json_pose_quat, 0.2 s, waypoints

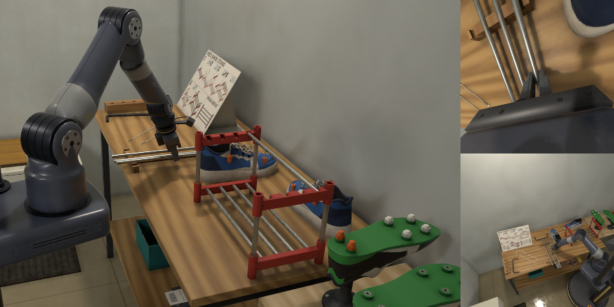R 560 260 39, 35 13 -93, -24 -94 -23, 11. Base. Camera -290 -1157 765, 56 73 -39, 80 -59 5
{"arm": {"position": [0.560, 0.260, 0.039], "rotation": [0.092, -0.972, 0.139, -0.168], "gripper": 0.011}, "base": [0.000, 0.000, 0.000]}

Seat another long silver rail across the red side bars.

{"arm": {"position": [0.560, 0.258, 0.088], "rotation": [0.091, -0.971, 0.141, -0.168], "gripper": 0.000}}
